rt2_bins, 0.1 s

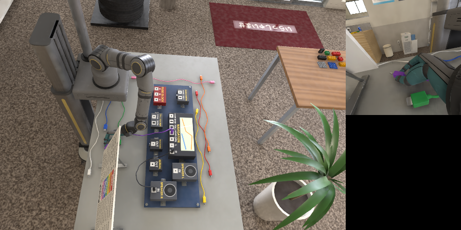R 97 -350 15, -38 -71 -60, -88 47 0, 2, tips 13 29 104, 13 51 105, 6 37 54. Base. Camera 310 -849 1184, 10 51 -85, 99 -1 11

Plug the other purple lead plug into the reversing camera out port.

0 129 132 140 131 130 132 255 128 128 128 128 128 128 128 128 128 128 128 128
